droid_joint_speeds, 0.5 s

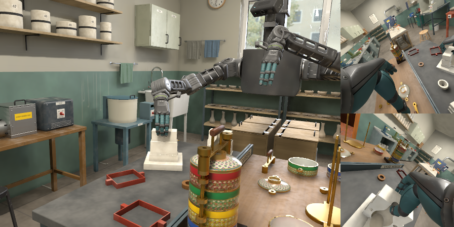R joints 66 27 -47 43 75 -55 -31, 776 -276 150, 10 9 -99, 85 51 13, 39, tips 15 19 124, 21 74 126, 4 73 125, -13 74 122. L joints 88 31 -67 103 56 -96 70, 574 67 367, 4 -8 -100, -99 -10 -4, 96, tips 15 12 123, 21 -106 124, 4 -106 125, -13 -107 122. Torso joints 369. Base. Camera 1719 272 424, -86 -48 -18, -49 87 3

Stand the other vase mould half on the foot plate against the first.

[0.10, 0.03, 0.01, 0.08, -0.04, -0.13, 0.10, 0.60, 0.000, 0.000, 0.000, 0.000, -0.003, 0.000, 0.000, 0.000, 0.000, 0.000, 0.000, 0.000, 0.00, 0.00, 0.00, 0.00, 0.00, 0.00, 0.00, 0.00, 0.000, 0.000, 0.000, 0.000, 0.000, 0.000, 0.000, 0.000, 0.000, 0.000, 0.000, 0.000, 0.000, 0.000, 0.000, 0.000]
